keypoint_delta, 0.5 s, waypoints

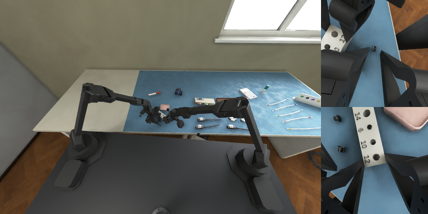R 47 739 506, -38 86 35, 68 0 73, 39. L -15 723 453, 43 88 -20, -46 2 -89, 23. Camera 761, 0 76 65, 100 0 0

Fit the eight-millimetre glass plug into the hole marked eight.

R500500500503500503497500496 L506524501494502500493503500
